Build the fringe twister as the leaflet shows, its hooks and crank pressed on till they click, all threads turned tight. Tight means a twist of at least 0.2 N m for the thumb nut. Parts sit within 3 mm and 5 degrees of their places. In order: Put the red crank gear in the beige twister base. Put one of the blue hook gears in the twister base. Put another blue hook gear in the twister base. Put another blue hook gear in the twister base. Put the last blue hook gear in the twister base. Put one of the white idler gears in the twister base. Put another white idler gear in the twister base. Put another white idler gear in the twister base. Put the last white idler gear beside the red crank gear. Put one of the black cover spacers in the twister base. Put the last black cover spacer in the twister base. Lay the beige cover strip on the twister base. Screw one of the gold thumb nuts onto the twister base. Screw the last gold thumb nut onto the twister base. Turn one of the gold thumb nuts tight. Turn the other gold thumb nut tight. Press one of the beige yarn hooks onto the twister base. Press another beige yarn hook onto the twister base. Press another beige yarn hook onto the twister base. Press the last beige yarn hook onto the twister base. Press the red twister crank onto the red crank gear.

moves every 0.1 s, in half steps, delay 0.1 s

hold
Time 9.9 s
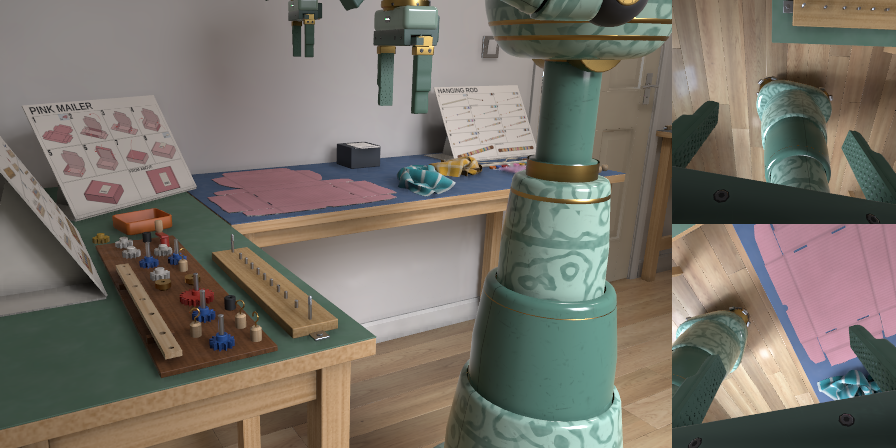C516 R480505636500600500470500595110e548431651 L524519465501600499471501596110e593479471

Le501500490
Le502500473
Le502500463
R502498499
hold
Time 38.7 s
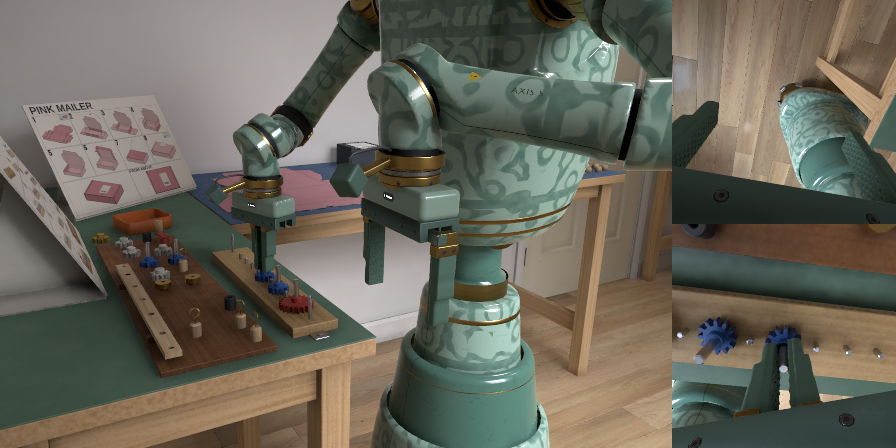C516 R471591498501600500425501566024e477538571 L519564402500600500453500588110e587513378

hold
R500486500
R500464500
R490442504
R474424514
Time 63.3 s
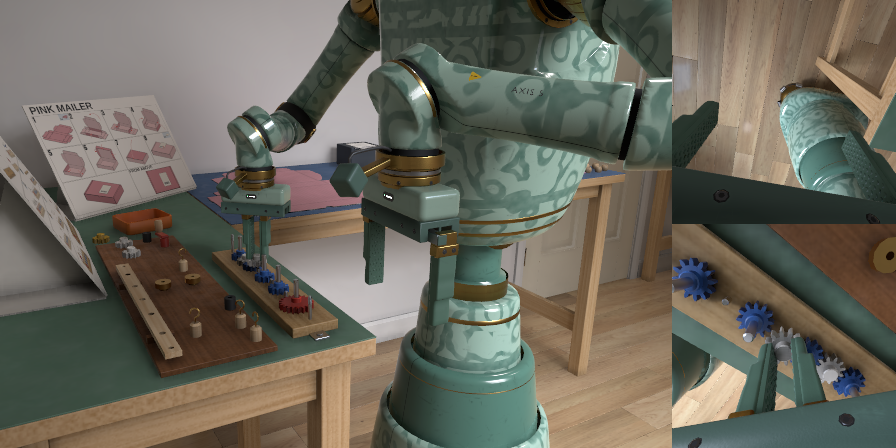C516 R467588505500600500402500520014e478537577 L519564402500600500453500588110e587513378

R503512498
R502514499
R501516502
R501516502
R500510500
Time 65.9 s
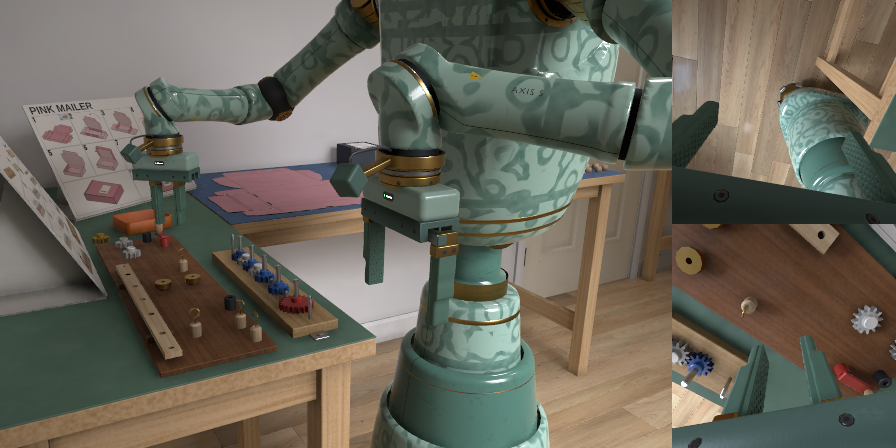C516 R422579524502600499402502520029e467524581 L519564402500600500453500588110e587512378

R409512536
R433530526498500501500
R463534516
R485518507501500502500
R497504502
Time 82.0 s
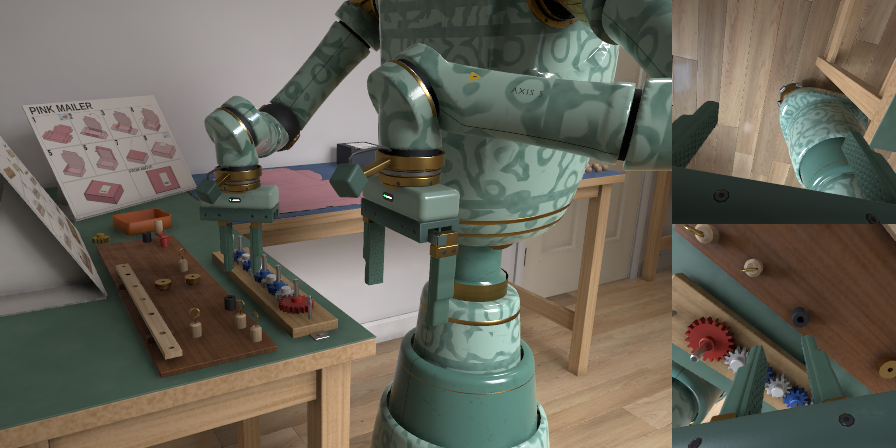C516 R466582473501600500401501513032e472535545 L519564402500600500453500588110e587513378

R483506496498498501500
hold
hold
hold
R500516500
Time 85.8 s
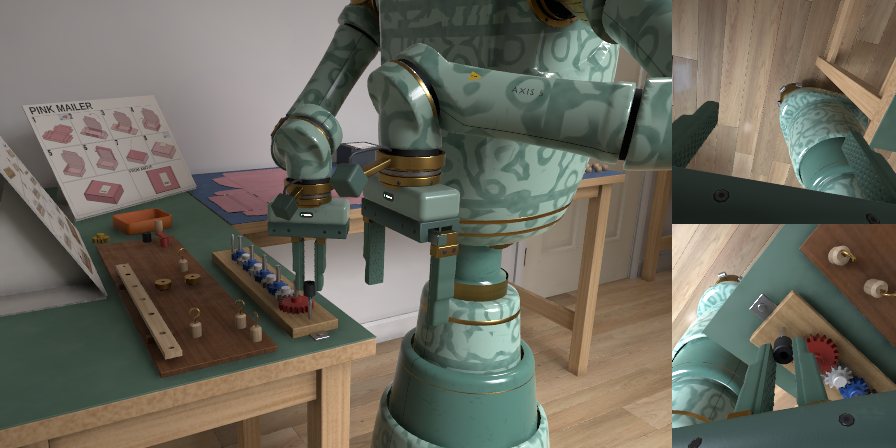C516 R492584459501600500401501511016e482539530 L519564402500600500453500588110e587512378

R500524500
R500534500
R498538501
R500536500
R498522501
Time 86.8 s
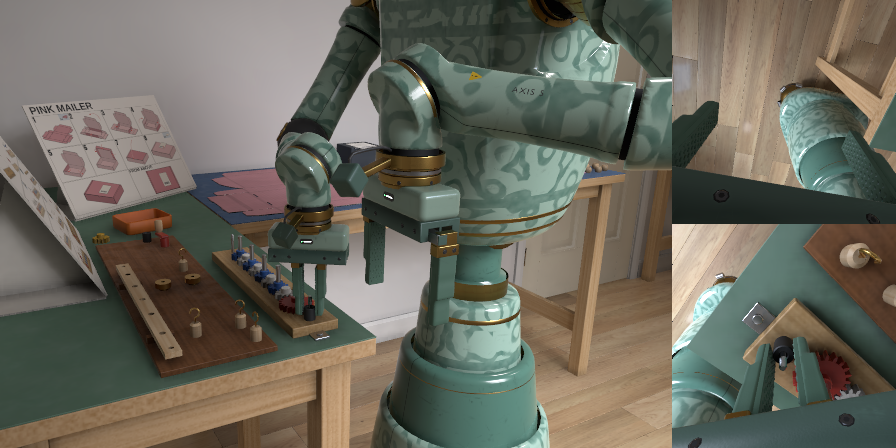C516 R492593459501600499401501511032e485541531 L519564402500600500453500588110e587512378

hold
R501494502
R499472503
R494448506500502500500
R477432524500506500500
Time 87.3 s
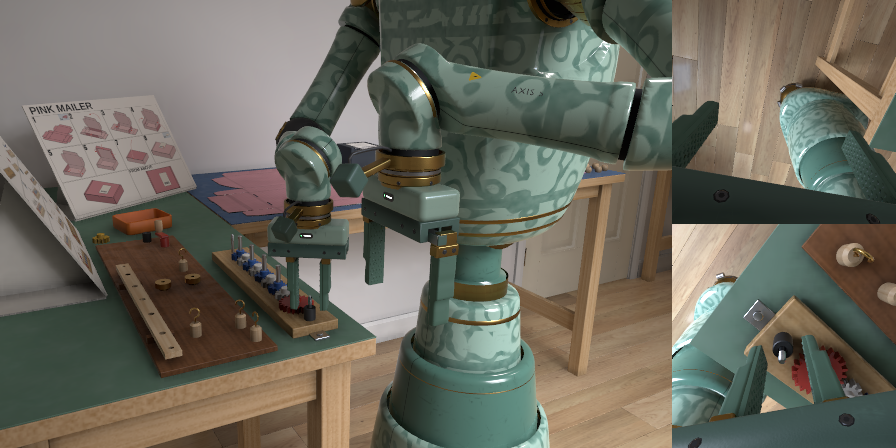C516 R492589459501600499401501511032e484541531 L519564402500600500453500588110e587513378

R456434547501510502500
R436456567501516502500
R424482579500518500500e464492577
R420496584502520499500e474494585
R422500585502520499500e477490583
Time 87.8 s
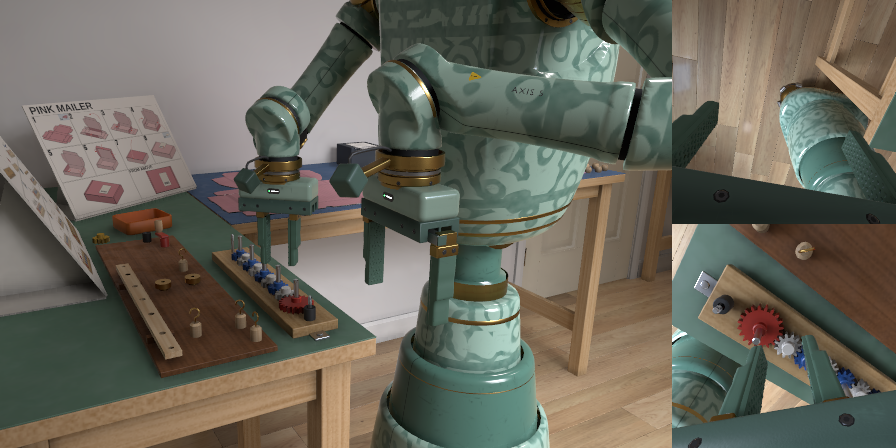C516 R478579474500600499403501523032e475538543 L519564402500600500453500588110e587512378

R420500586502520499500e480486584
R420500586502520499500
R420498584500520500500
R422500583501518502500
R422500585501518502500e496480569
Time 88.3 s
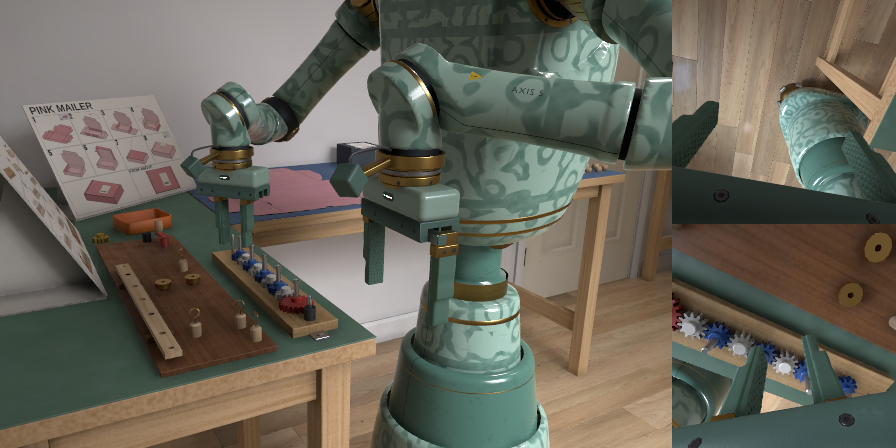C516 R458578496501600499408501540032e471534565 L519564402500600500453500588110e587512378

R420498584500520500500e499480562
R420498584500520500500e499476558
R420498584500520500500e497474552
R423500584500520500500e500474545
R423500584500520500500e499476539
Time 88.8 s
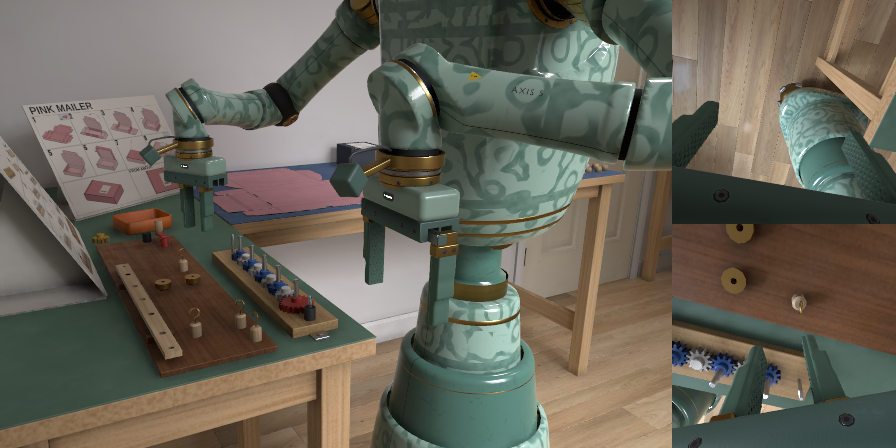C516 R437579518501600499417502556032e470528581 L519564402500600500453500588110e587513378

R422498583501520502500e497476533
R424498582501518502500e496480524
R422496583501518502500
R423498584500520500500
R422500583500520500500
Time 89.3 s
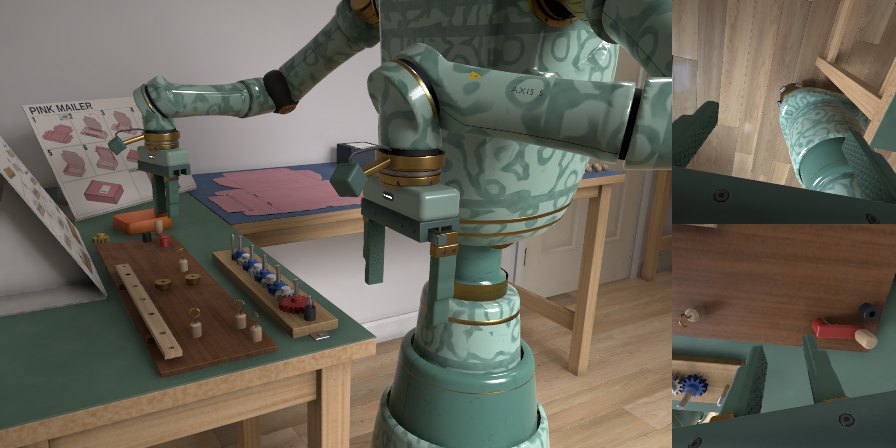C516 R417578540501600499428501569032e470522589 L519564402500600500453500588110e587512378

R426506578501518502500
R442522561501514502500
R460534542501510502500
R481526522501506502500
R494510506
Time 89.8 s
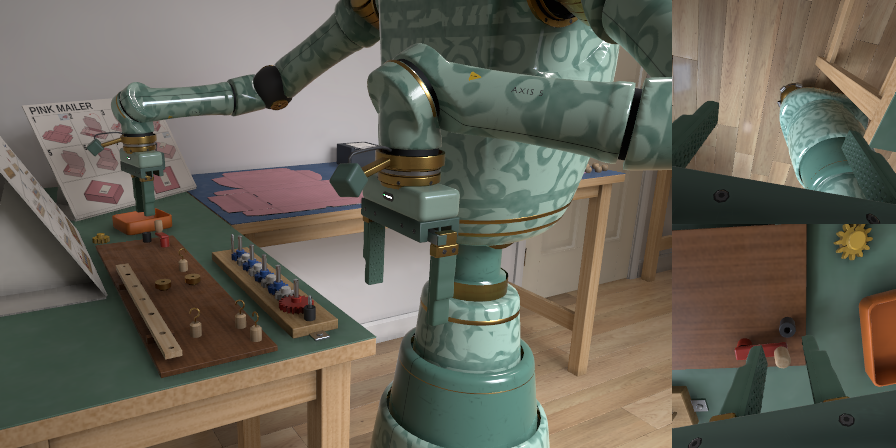C516 R402583556501600499437501578032e466519588 L519564402500600500453500588110e587512378

hold
hold
hold
hold
R500508500500516500491
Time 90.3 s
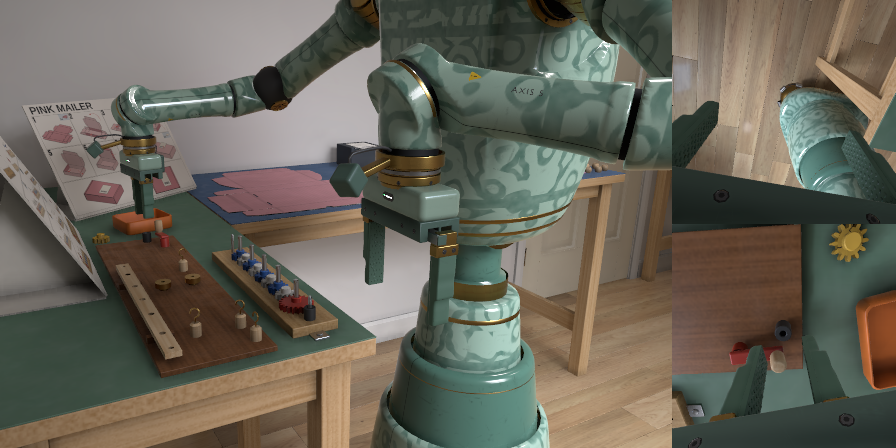C516 R402584557500600500438500578032e466520587 L519564402500600500453500588110e587512378

R502518499499530498500
R502530499499536498500
R502538499500532500500
R502542499500520500500
R500540500
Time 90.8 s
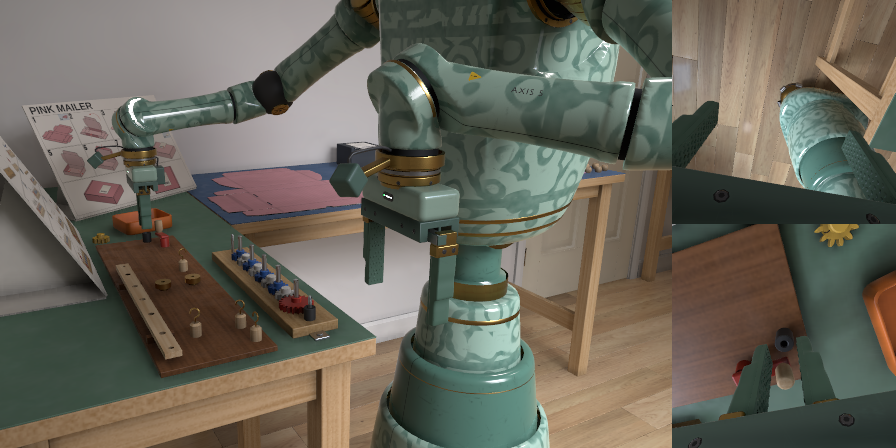C516 R402591556501600499459501591023e467522585 L519564402500600500453500588110e587512378

R500524500
hold
hold
hold
hold
R500500500500500500476
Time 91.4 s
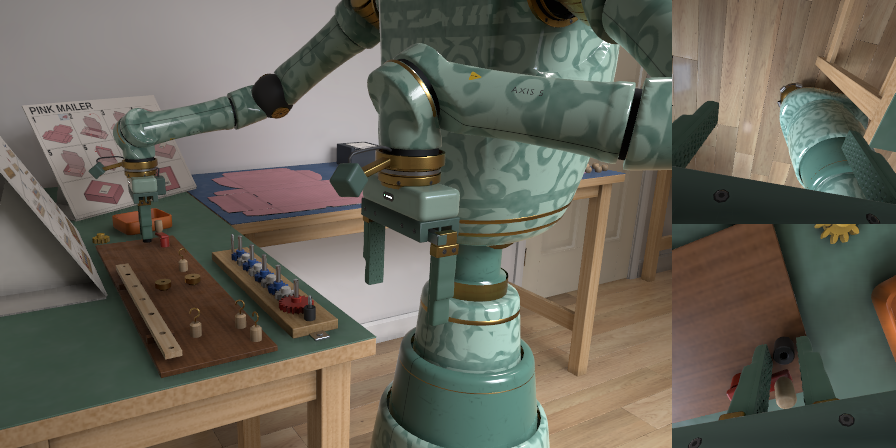C516 R402595556501600499460501592023e467523582 L519564402500600500453500588110e587512378

hold
hold
hold
R502488499
R502466499
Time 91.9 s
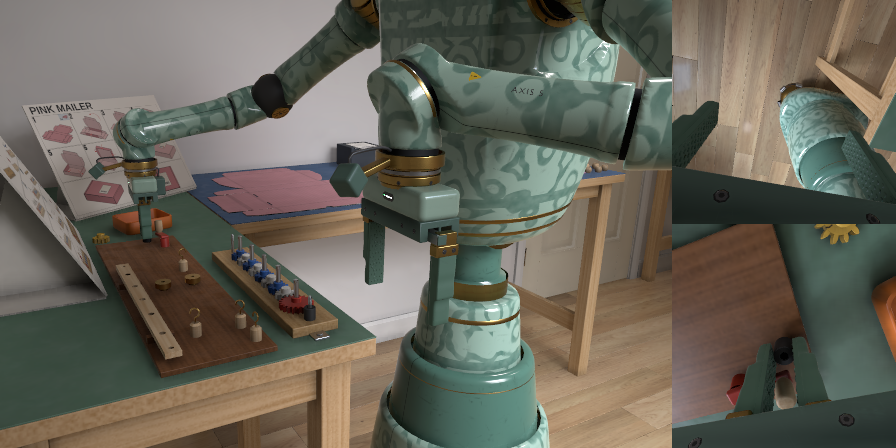C516 R402595556501600499460501592017e467523582 L519564402500600500453500588110e587512378

R503436501
R506410498500496500500
R521408492500488500500
R541428483500474500500
R559456477501466497500
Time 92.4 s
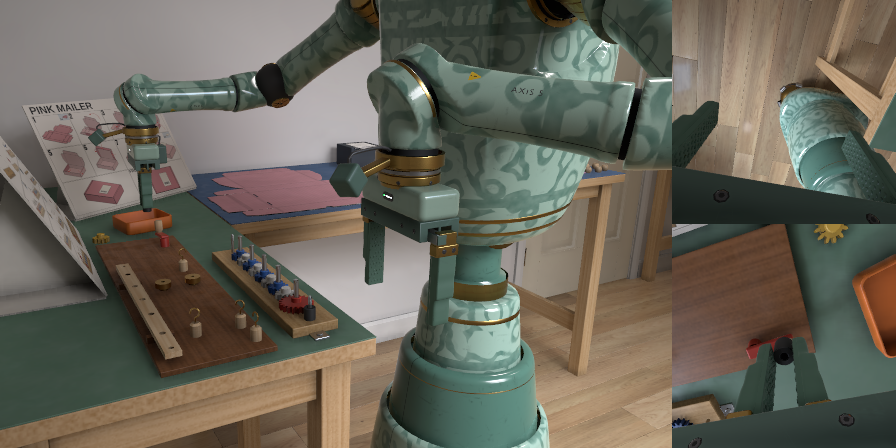C516 R405577555500600499455501589017e467518590 L519564402500600500453500588110e587512378

R564480474501462497500
R566496473499460498500
R566502473499460498500
R566500473499462498500e518506517
R564500474499462498500
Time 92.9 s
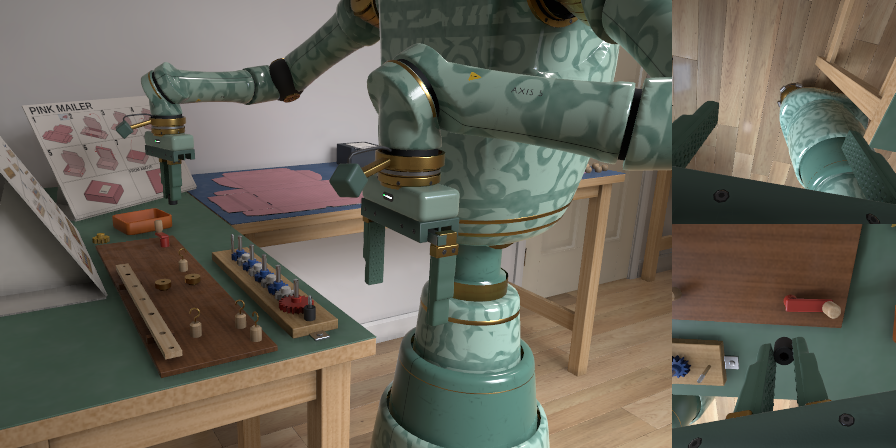C516 R421573548500600499427501568017e472516598 L519564402500600500453500588110e587513378

R564502474500462500500
R564500474502462499500
R566500473502460499500
R564500474499462498500
R564506474499462498500
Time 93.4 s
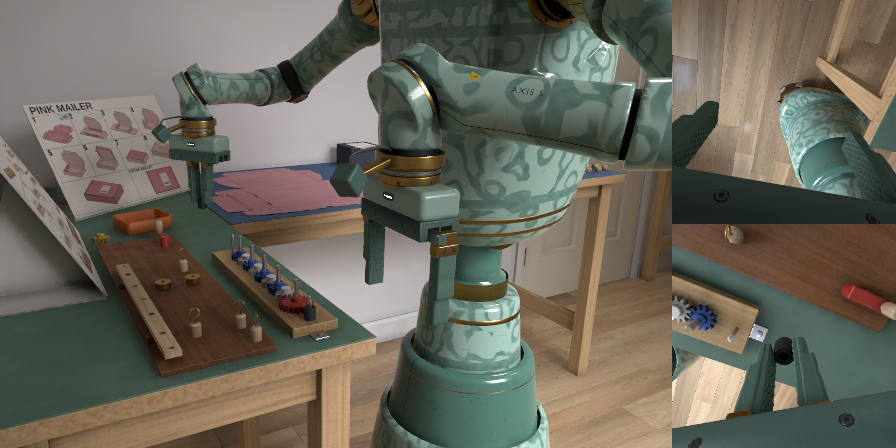C516 R437573540500600500408500539017e475517602 L519564402500600500453500588110e587513378

R563514472500462500500
R553530476500466500500e519528493
R540548481499476498500e526536488
R523548492499486498500
R511526498
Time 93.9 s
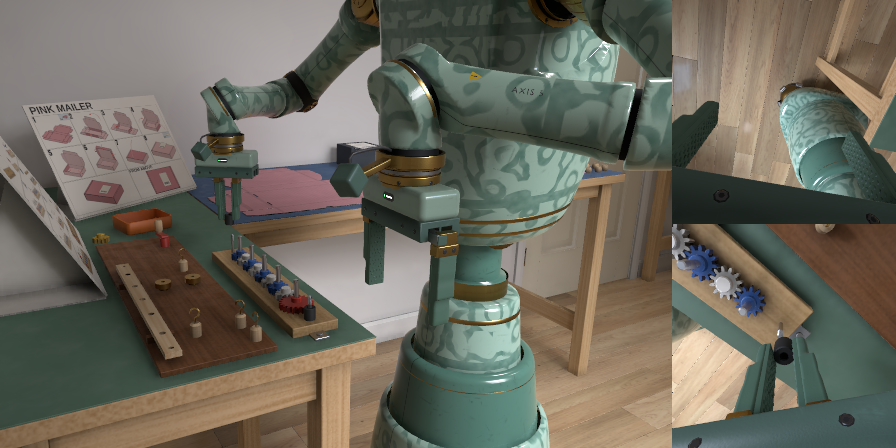C516 R451580534502600499401502512017e480522601 L519564402500600500453500588110e587513378

hold
hold
hold
R498504501501500502500
R498508501
R500512500
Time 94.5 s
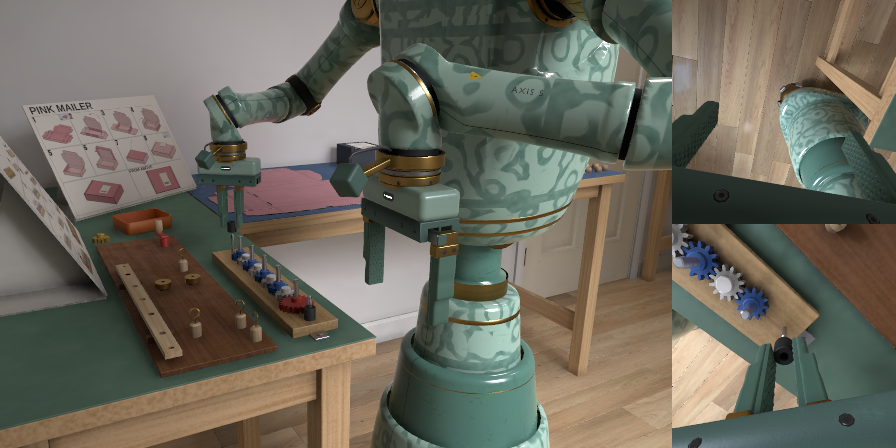C516 R451583534501600499401501511017e481524600 L519564402500600500453500588110e587512378

R501514502
R501524502
R500532500
R500538500
R500536500
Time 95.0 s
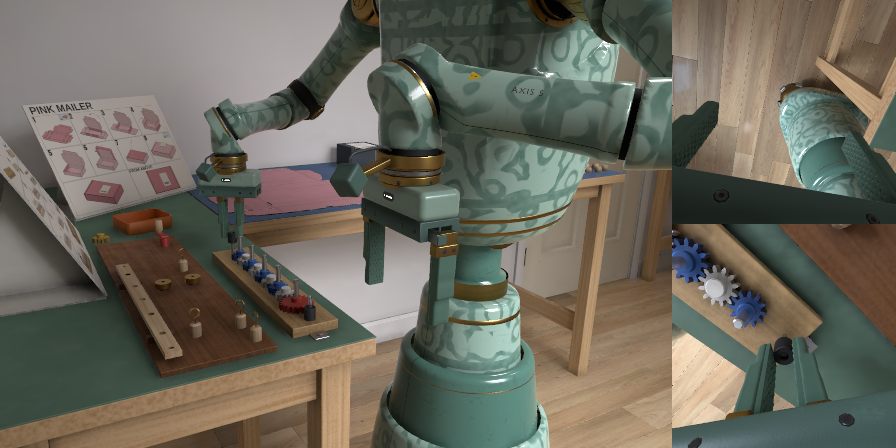C516 R451589534501600499401501511017e483526599 L519564402500600500453500588110e587512378

R500522500
R500506500501500502500
hold
hold
hold
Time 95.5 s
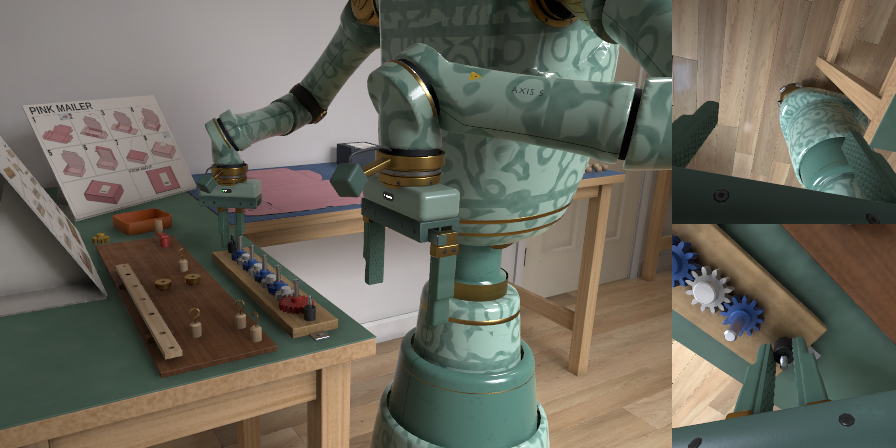C516 R451593534500600500401500511017e484528598 L519564402500600500453500588110e587512378

hold
R501498502500500500519
hold
R500500500
hold
R500486500
R502460499
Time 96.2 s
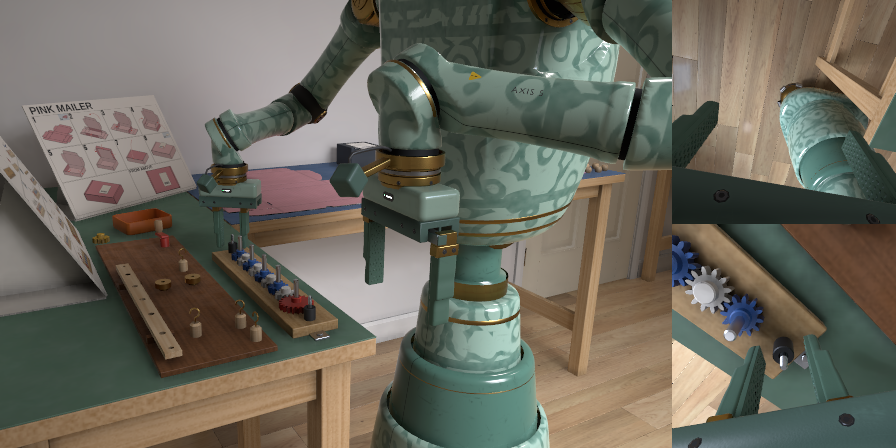C516 R451593534500600500401500511036e484528598 L519564402500600500453500588110e587512378

R496436486500496500500
R487426461499490498500
R477436434500484500500e455508444
R471464409502476499500e456526412
R467488396502472499500
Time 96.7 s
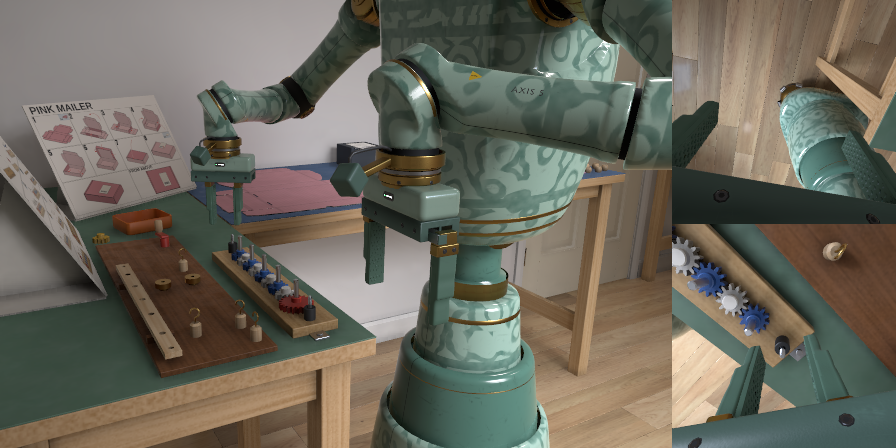C516 R448579527500600500400500505036e477526594 L519564402500600500453500588110e587513378

R464496390500472500500
R465500392498472501500
R464500395498472501500
R466500394498472501500
R465498392500472500500
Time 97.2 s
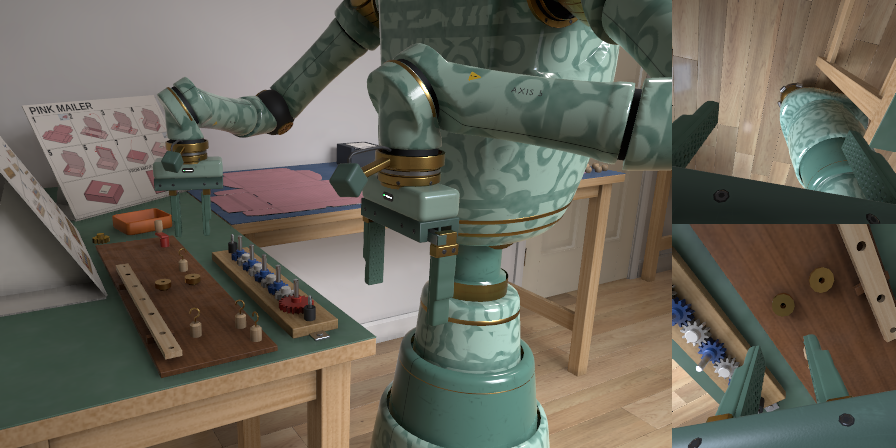C516 R439577500501600500402501479036e467530566 L519564402500600500453500588110e587513378

R465500392498472501500
R465504392498472501500
R471518409498476501500
R478538436498482501500
R487540465
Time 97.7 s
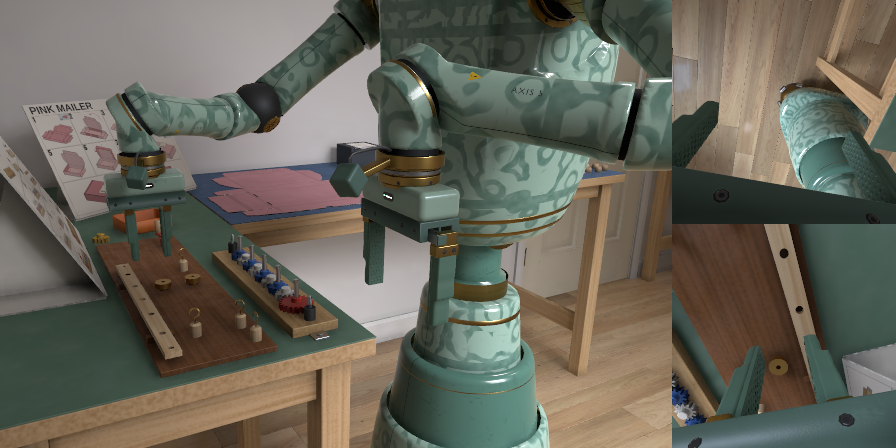C516 R429578473502600501410502456036e464525535 L519564402500600500453500588110e587513378

R494524487498496504500
hold
R501502502498500501500
hold
R500510500
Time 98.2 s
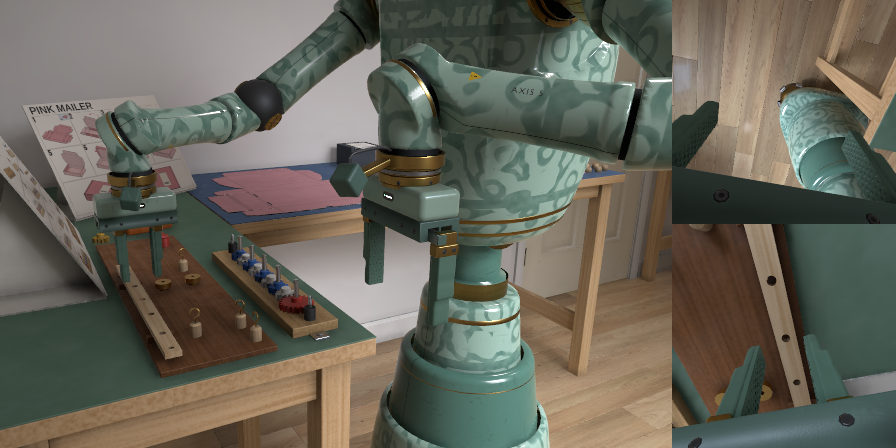C516 R428584468500600500412500452036e465524530 L519564402500600500453500588110e587513378

R498524501
R499538503
R501544502497500499500
R503542501
R500534500
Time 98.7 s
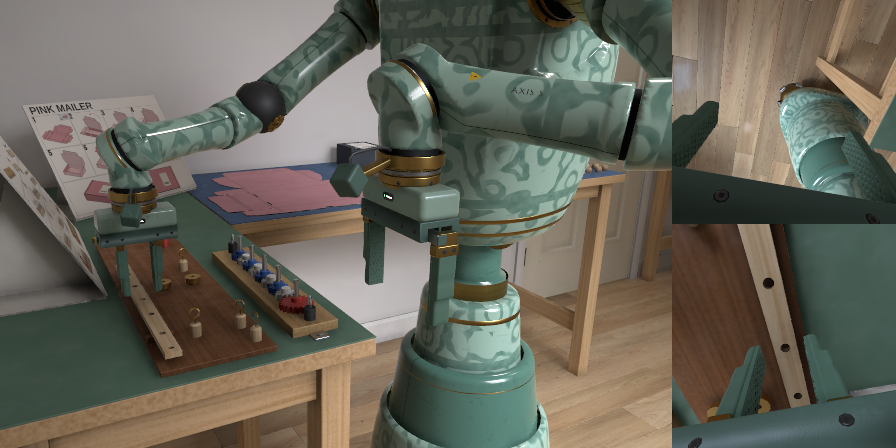C516 R427591468501600500412501452036e466524528 L519564402500600500453500588110e587513378

R500522500
R500510500
hold
R501500502
hold
R501498502500500500464
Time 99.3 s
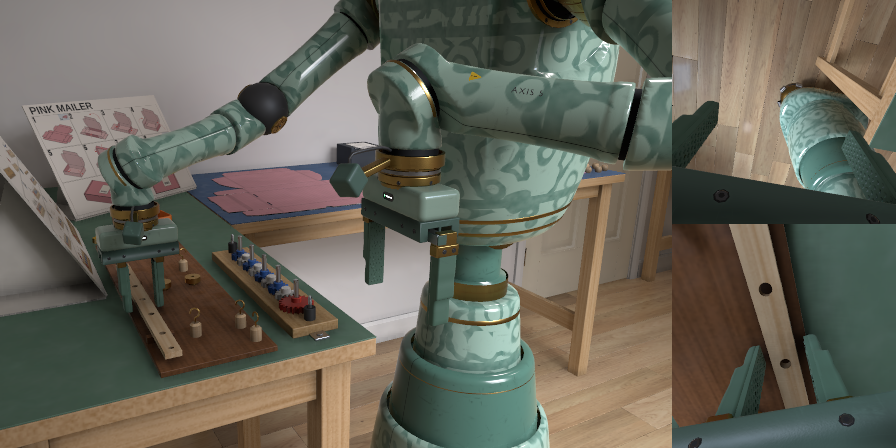C516 R427596468501600499412500452036e467525527 L519564402500600500453500588110e587513378

R500498500
hold
hold
R502486499
R502462499
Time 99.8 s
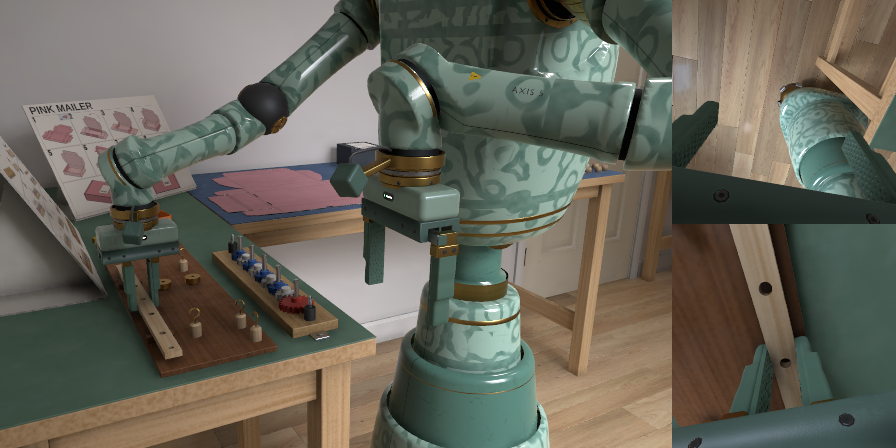C516 R427596468501600499412500452021e467525527 L519564402500600500453500588110e587513378

R513440509
R531426523
R554438539
R575464554502500499500
R586490561
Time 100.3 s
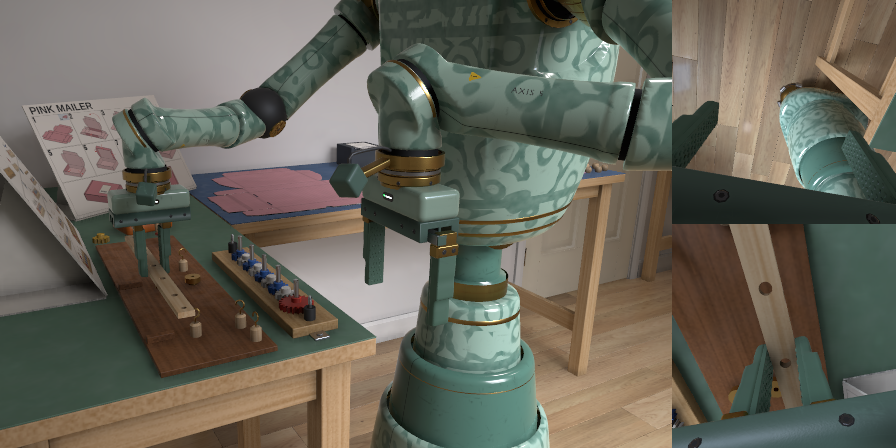C516 R433582472500600498412499452021e466529538 L519564402500600500453500588110e587513378

R593498564
R593502564
R593504564e527522573
R583510556e530520562
R567518545e528516548
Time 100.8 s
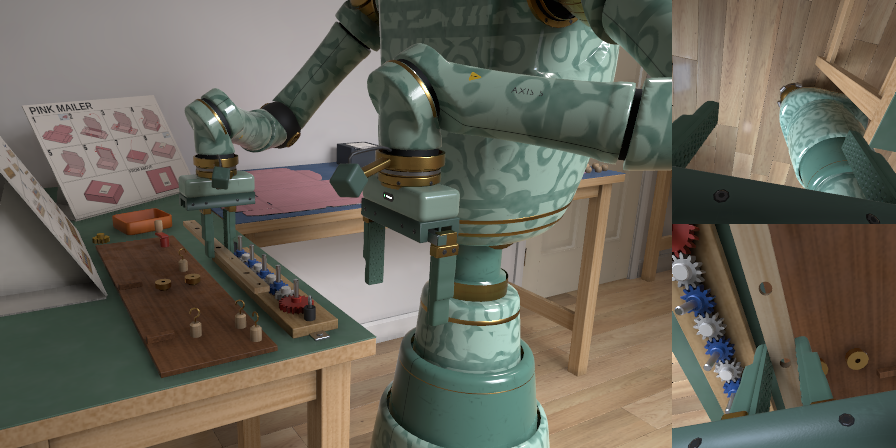C516 R457581488500600498412499452021e472536558 L519564402500600500453500588110e587513378

R543520530
hold
hold
R500500500
hold
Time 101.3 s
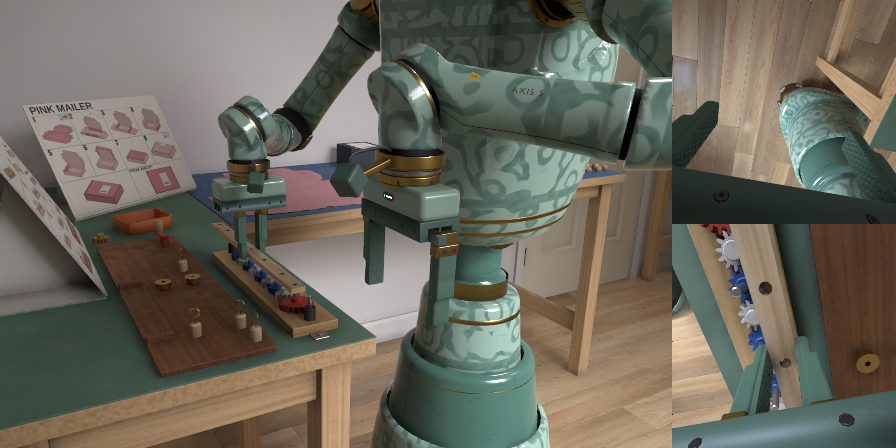C516 R466584494501600499412501452021e477539565 L519564402500600500453500588110e587512378

R508500505
R517500508501502502500
R522500512
R522500512
R518502510
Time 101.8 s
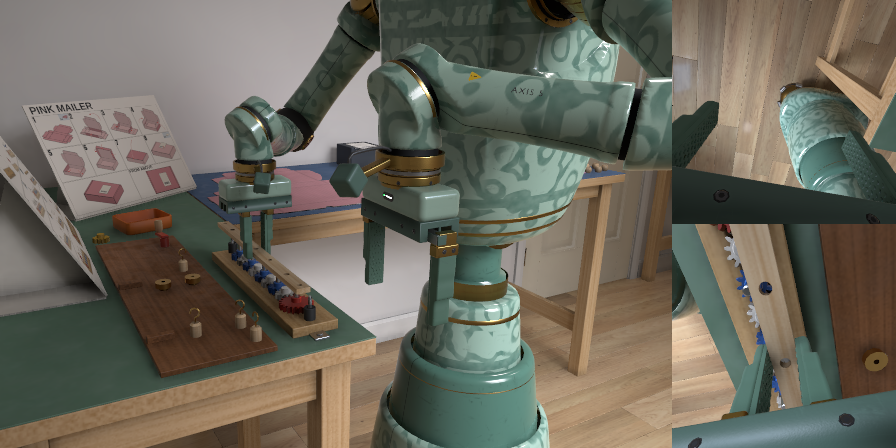C516 R469584495500600499412500453021e478539567 L519564402500600500453500588110e587513378

R511504507
R507508503
R503510501
R501510502
hold
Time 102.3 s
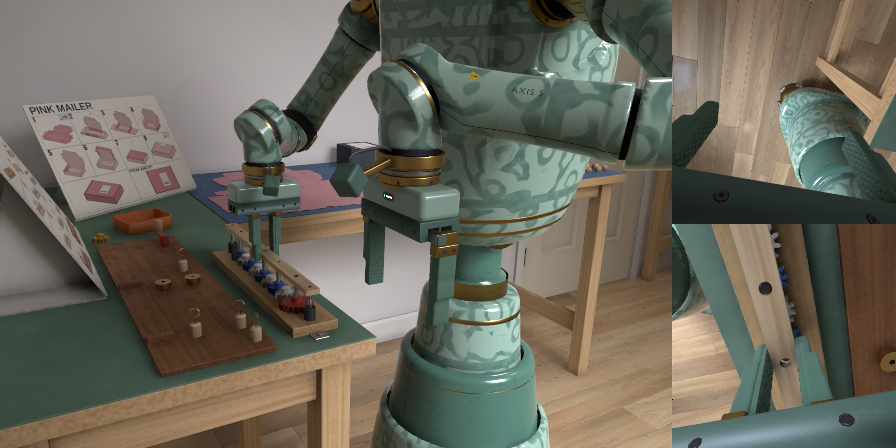C516 R472585497501600500412500453021e479540568 L519564402500600500453500588110e587512378

hold
hold
hold
R500506500
R500512500
R500516500
